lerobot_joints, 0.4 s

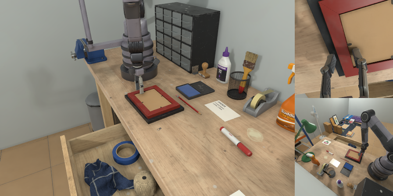R joints 23 56 144 0 -21 -115, 228 -95 923, 1 0 -100, 100 4 1, 32. Camera 1005 -395 1392, -78 34 -53, 43 90 -5
{"j1.pos": 22.7, "j2.pos": 56.0, "j3.pos": 144.2, "j4.pos": 0.0, "j5.pos": -20.7, "j6.pos": -115.1, "grip.pos": 35}

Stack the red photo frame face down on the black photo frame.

{"j1.pos": 22.7, "j2.pos": 45.8, "j3.pos": 144.5, "j4.pos": 0.0, "j5.pos": -10.2, "j6.pos": -115.1, "grip.pos": 59}
